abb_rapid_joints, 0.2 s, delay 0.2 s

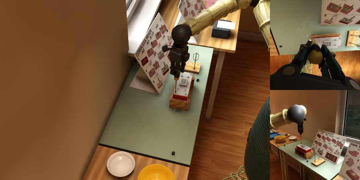R joints 124 54 69 121 -71 -87 75, 606 -217 276, 1 -1 -100, -21 -98 1, 31. Torso joints 626. Base. Camera 286 888 1393, 31 -60 -74, -91 -42 -4
MoveAbsJ [123.6,54.3,69.0,121.3,-71.3,-86.6,75.1], vmax, fine, tool0;
g_MoveTo 30.9;
Set_torso [626.4];
Set_base [0.0,0.0,0.0];

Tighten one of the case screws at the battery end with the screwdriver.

MoveAbsJ [126.9,52.8,64.2,120.7,-69.3,-84.6,123.2], vmax, fine, tool0;
g_MoveTo 21.5;
